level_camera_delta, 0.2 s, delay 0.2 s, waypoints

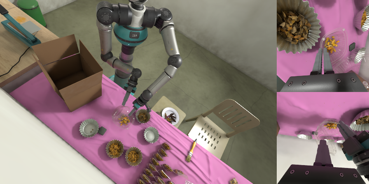R 94 887 392, -26 63 -73, 94 -1 -35, 0. L 157 980 352, -34 89 -31, -58 -46 -67, 4. Camera 1013, 19 86 48, 98 -22 0

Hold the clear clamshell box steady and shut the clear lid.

R483485490510487500503 L507485507500500500512
